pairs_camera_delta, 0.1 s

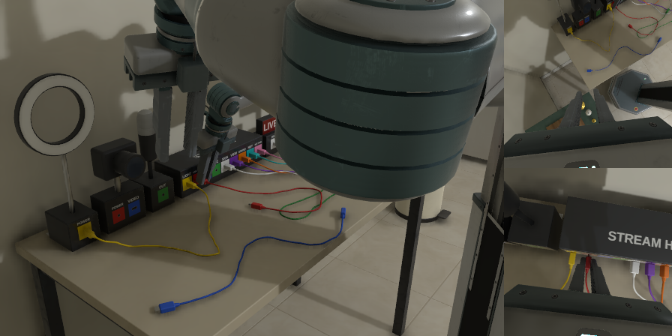R -136 28 1440, -26 77 59, 64 -32 70, 13. L -104 -28 705, -15 73 66, 89 -19 41, 28. Base. Camera 1425, 0 -91 -41

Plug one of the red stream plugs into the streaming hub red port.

R: position x=-10 y=-4 z=+7 rotation rx=+0.4 ry=-0.2 rz=+0.6 grip=-13 | L: position x=-1 y=+0 z=+1 | base forward=+0 left=+0 turn_left=+0.0
